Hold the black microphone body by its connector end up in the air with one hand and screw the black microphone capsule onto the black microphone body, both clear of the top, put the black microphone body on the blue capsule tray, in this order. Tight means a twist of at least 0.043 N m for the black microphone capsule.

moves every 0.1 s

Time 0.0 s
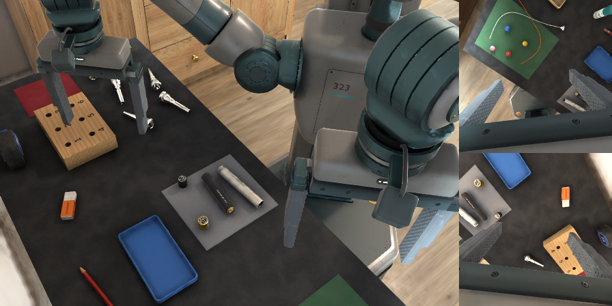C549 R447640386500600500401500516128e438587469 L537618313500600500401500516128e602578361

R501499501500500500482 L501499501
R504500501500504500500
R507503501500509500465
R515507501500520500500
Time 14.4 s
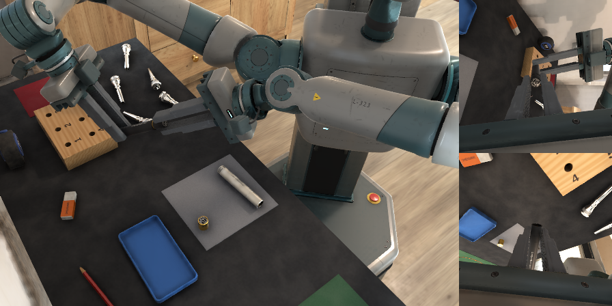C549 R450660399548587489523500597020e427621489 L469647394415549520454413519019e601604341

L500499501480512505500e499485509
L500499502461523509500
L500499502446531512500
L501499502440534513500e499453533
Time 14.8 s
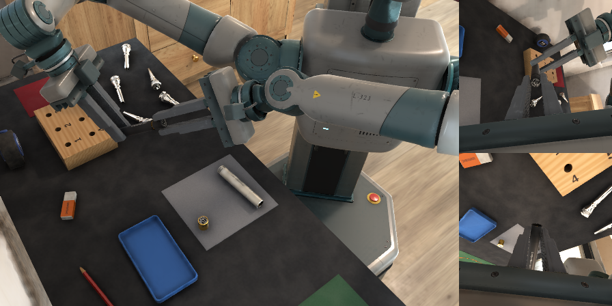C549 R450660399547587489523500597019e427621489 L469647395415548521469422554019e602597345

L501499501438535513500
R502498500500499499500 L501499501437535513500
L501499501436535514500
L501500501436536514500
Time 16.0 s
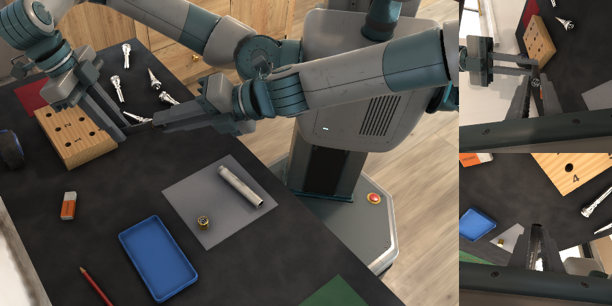C549 R450660399548587489523500597019e426621489 L469647395415549520551586505019e601576364

L501500501437536514500
L501499501437536514500
L500499501437536514500
L500499501437536514500
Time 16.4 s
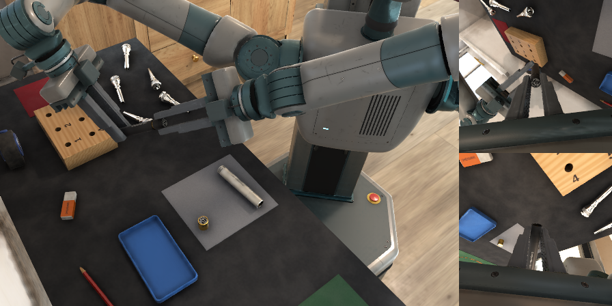C549 R450660399548587489523500597019e426621489 L469647395415549520528574439019e600574366

L500500501437536514500
L501500500437536514500
L501499500437536514500
L501499501437536514500
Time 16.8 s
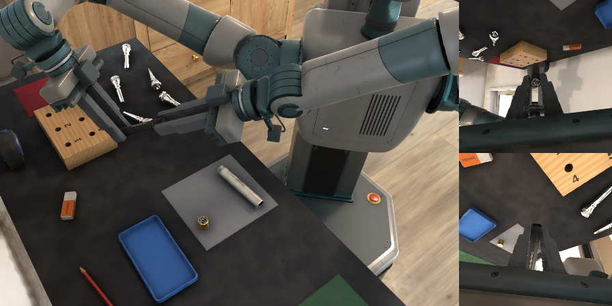C549 R450660399548587489523500597019e426621489 L469647395415549520480506402019e600573368

L500499501437536514500
L500499501437536513500
L500499501437536513500e494493514
L500499501437536513500
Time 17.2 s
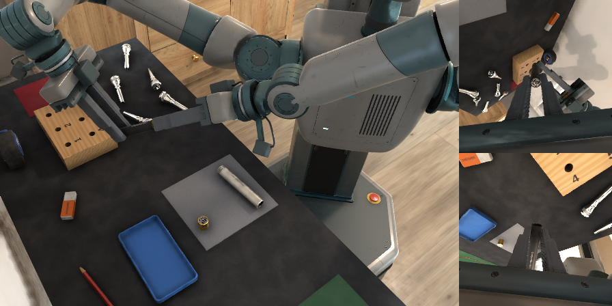C549 R450660399548587489523500597019e426621489 L469647395415549520450439438019e599570372

L500499501437536514500e489486529
L501499501437536514500e488486530
L501499501437536513500e490490524
L501499501441534512500e494496512
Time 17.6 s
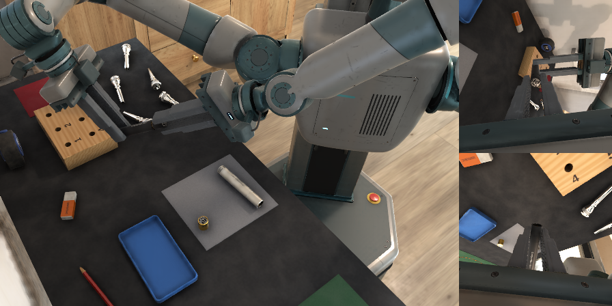C549 R450660399548587489523500597019e426621489 L469647395415548520454413515019e597566381

L501499501457524509500e497500503
L501499501476514505500
hold
hold
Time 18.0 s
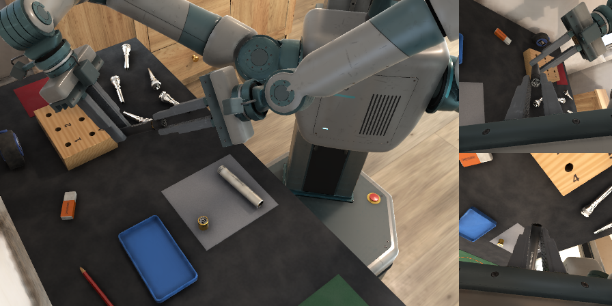C549 R450660399548587489523500597019e426621488 L469647395415549521468422554019e597566381

hold
hold
L501500501500500500510
L501500501
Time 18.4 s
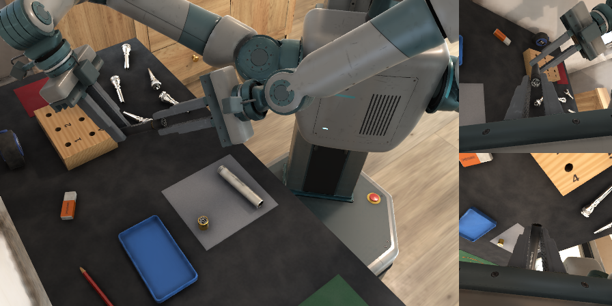C549 R450660399548587489523500597019e426621489 L469647395415549521469423555029e597566381

hold
hold
L501499501510494498500
L501499501528484494500
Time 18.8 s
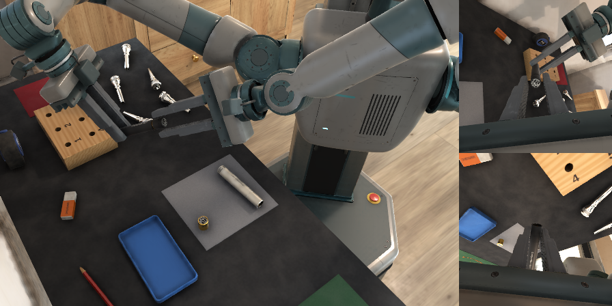C549 R450660399548587489523500597019e426621489 L469647395415549521466420550029e597566380

L501499501544474491500
L501500501554469488500
L501500502558467488500
L501500502560466487500
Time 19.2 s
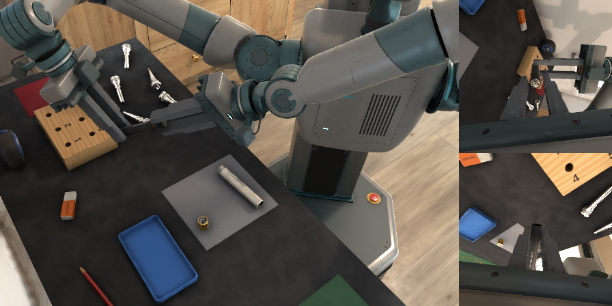C549 R450660399548587489523500597019e426621489 L469647395415549520448416484029e599570373

L502500501560466487500
L502499501560466487500
L501499501560466487500
L501499501559466487500
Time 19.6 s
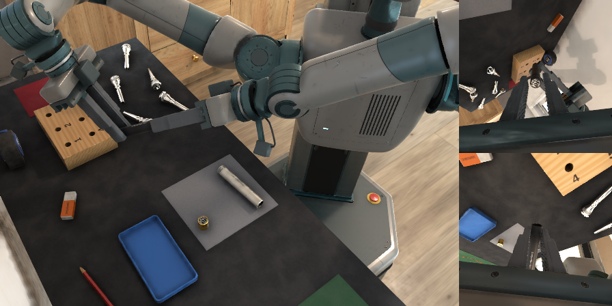C549 R450660399548587489523500597019e426621489 L469647395415549520457459420029e600573368

L501499502559466488500
L501499502559466488500
L501499501559466487500
L501499501560466487500
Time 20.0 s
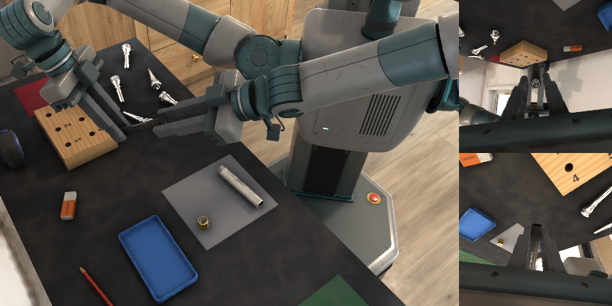C549 R450660399548587489523500597019e426621489 L469647395415549520492526404029e600574367

L501499501560466487500
L501499501560466487500
L501499501559466487500
L500499501559466487500
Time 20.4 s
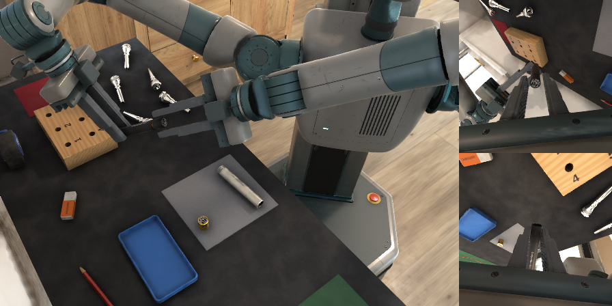C549 R450660399548587489523500597019e426621489 L469647395415549521531578445029e600575364

L500499501559466487500
L501499501559466487500
L501499501559466487500
L501499501560466487500
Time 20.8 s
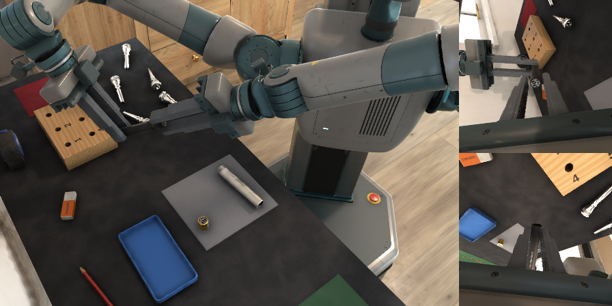C549 R450660399548587489523500597019e426621489 L469647395415549521551585510029e600577363

L501499501560466487500
L501499501560466487500
L501499501559466487500
L501500500559466487500e500518483
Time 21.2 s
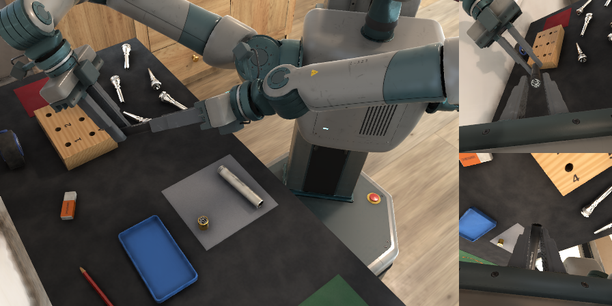C549 R450660399548587489523500597019e426621489 L468647395415549520545546577029e601581358

L501499501559466487500
L501499501560466487500
L501499501560466487500
L501500501560466487500e497548467
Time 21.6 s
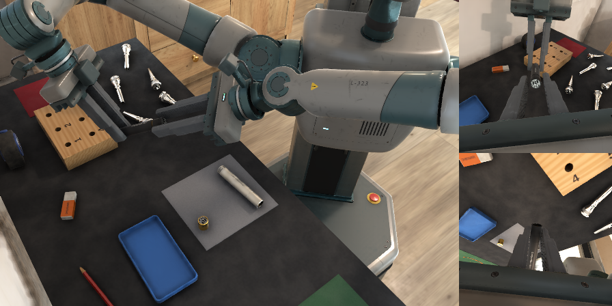C549 R450660399548587489523500597019e426621489 L468647395415549520511480597029e601591349

L501500501560466487500
L501500502560466487500e495546475
L501500501550472490500
L501499501531482494500
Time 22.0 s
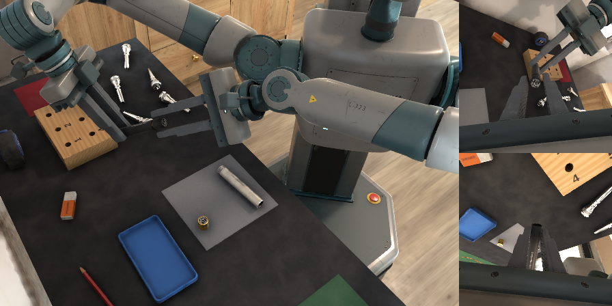C549 R450660399548587489523500597019e426621489 L468648395415549520470424557029e600606341

L501499501515492497500
hold
L501499501501499500494
hold
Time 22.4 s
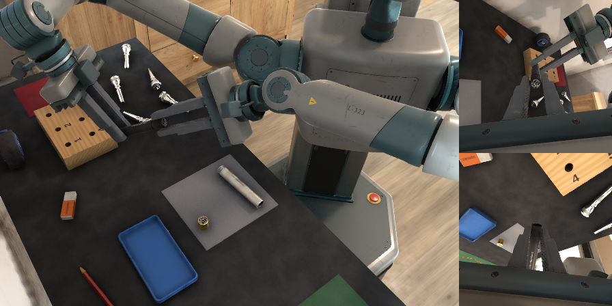C549 R450660399548587489523500597019e426621489 L468648395415549520466420549023e599609340

L502499501500500500494
hold
L501499501500500500494
hold
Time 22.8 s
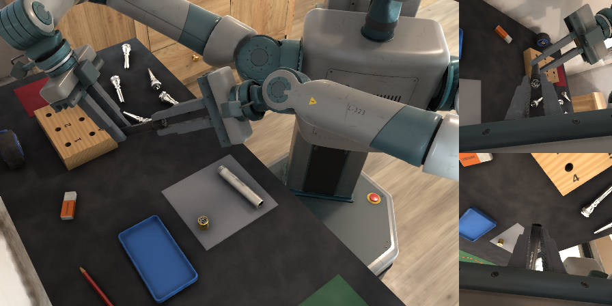C549 R450660399548587489523500597019e426621489 L468648395415549520466420549019e600609340

L501499501490506503500
L501499501472516506500e502480509
L502499501455526510500
L502498501445531512500e502457524
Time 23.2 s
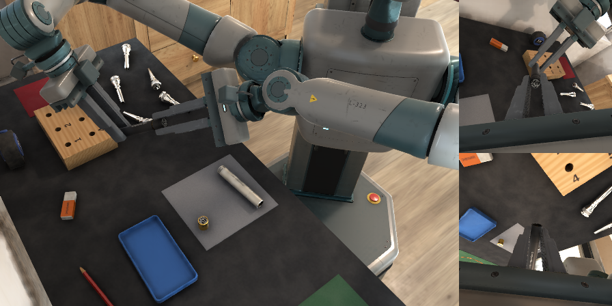C549 R450660399548587489523500597019e426621489 L468648395415549521483438577019e600604342

L501499501441533513500
L501499501440534513500
L501499501440534513500
L502499501440534513500
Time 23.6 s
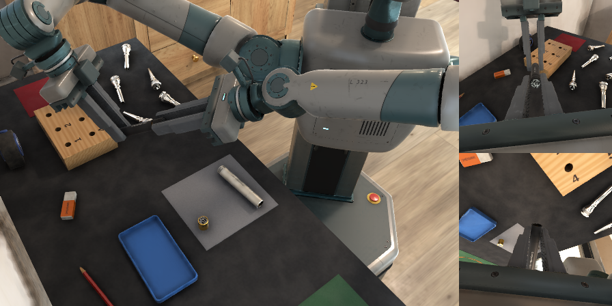C549 R450660399548587489523500597019e426621489 L468648395415548521524500597019e601590350

L502499501440534513500
L502499501440534513500
L502499501440534513500
R501499501 L501499501440534513500
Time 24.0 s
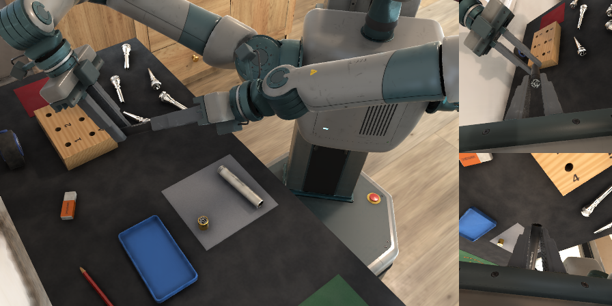C549 R450660399548587489523500597019e426621489 L468648395415549521550562560019e601580359

L501499501440534513500
L501499501440534513500
L501499501440534513500
L502499500440534513500
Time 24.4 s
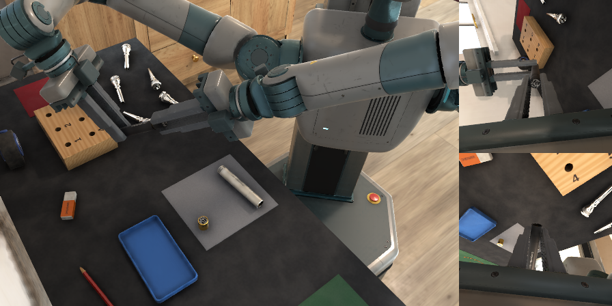C549 R450660399548587489523500597019e426621489 L468648395415549520547587486019e600577363

L501499500440534514500
L501499500441534514500
L501498500441534513500
L501498501440534513500
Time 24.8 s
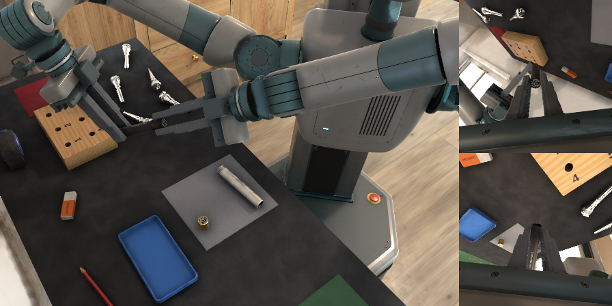C549 R450660399548587489523500597019e426621489 L468648395415549520516560421019e600576365

L501498501440534513500
L501499501440534513500
L502499501441534513500
L502499501441534513500
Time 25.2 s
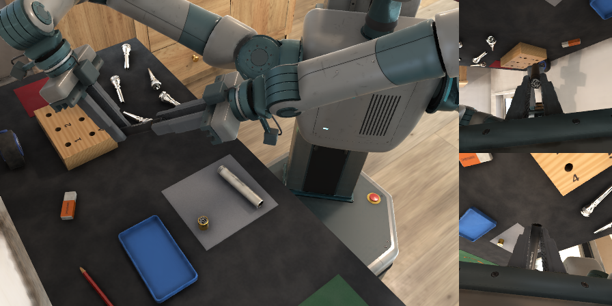C549 R450660399548587489523500597019e426621489 L468648395415549520480505402019e599574367

L502499501441535513500
L501499501440535513500
L501499501440535513500
L501499501440534513500
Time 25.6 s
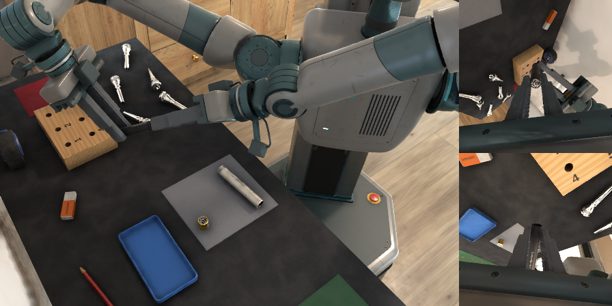C549 R450660399548587489523500597019e426621489 L468648395415549520451441436019e599572369

L501499501441534513500
L501499501441534513500
L501498501440534513500e493489520
L502498501440534513500
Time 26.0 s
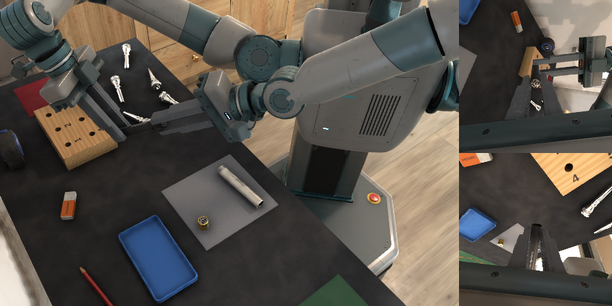C549 R450660399548587489523500597019e426621489 L468648395415549520454413517019e598570374

L502499501450528511500e493490520
L502499501468518507500e495495512
hold
hold
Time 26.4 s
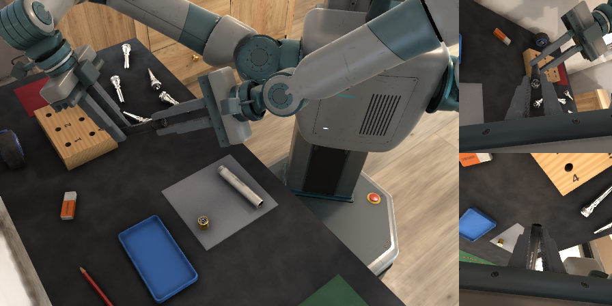C549 R450660399548587489523500597019e426621489 L468648395415549520468422554019e596567380

hold
hold
L501499501500500500510
hold
hold
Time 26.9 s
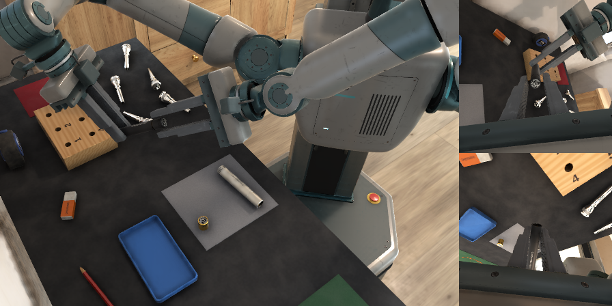C549 R450660399548587489523500597019e426621489 L468648395415549520469423555029e596567379

hold
L501499501503498499500
L501499501519489496500
L501499501537479492500
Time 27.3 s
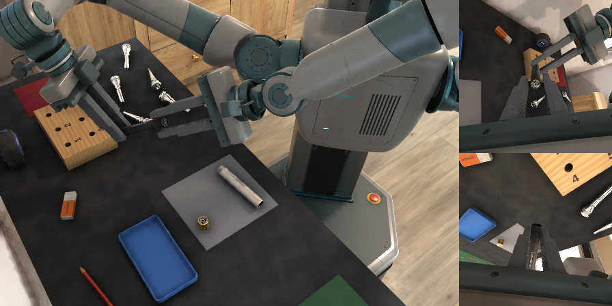C549 R450660399548587489523500597019e426621489 L468648395415549520464418545029e597567378

L502499501551471489500
L502499501557468488500
L502499502559467488500
L501499501560466487500
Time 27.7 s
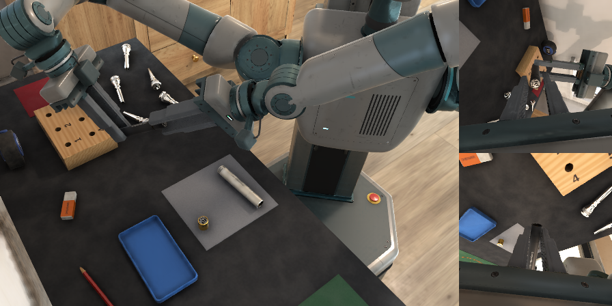C549 R450660399548587489523500597019e426621489 L468648395415549520447419474029e598571371

L501499501560466487500
L501499501560466487500
L501499501559466487500
L501499501559466487500
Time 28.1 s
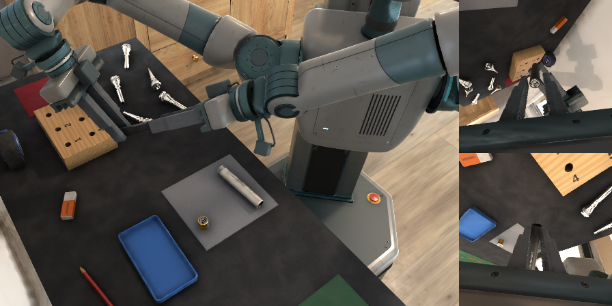C549 R450660399548587489523500597019e426621489 L468648395415549520460467414029e599573368

L501499501559466487500
L501499501559466488500
L502499501560466488500
L502499501560466487500
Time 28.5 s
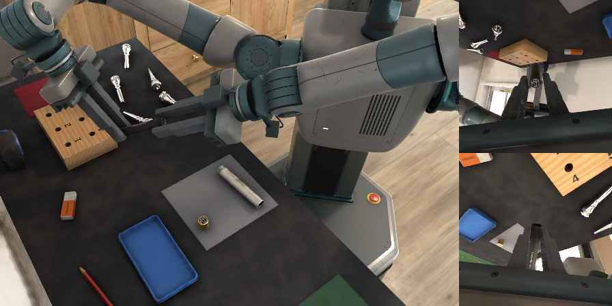C549 R450660399548587489523500597019e426621489 L468648395415549520497534406029e599575366

L501499501560466487500
L501499501559466487500
L501499501559466487500
L501499501559466487500
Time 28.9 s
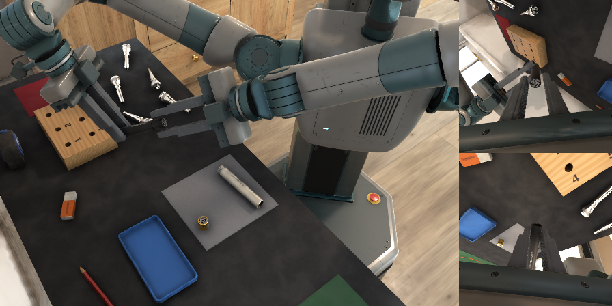C549 R450660399548587489523500597019e426621489 L468648395415549521535581454029e600576364

L501499501559466487500
L501499500560466487500
L501499500560466487500
L501499501560466487500
